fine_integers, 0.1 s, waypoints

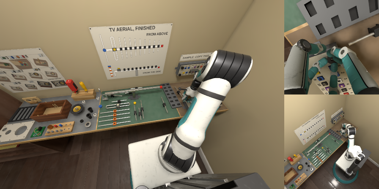R 433 -342 67, -1 0 -100, 19 -98 0, 29, tips 0 -34 145, 6 -14 143, 14 -3 136, -6 20 146, -18 -4 145. Base. Camera 16 169 758, 63 -15 -77, -23 -97 0
43308,-34222,6735,31265,3019,-89,2941,0,-3350,14478,636,-1375,14348,1404,-252,13637,-555,1958,14552,-1809,-359,14510,0,0,0

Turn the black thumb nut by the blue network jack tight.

43283,-34412,6443,31242,3069,7,895,0,-3081,14392,232,-182,14025,1031,718,14155,-387,566,14011,-775,-262,14044,7,-46,-11
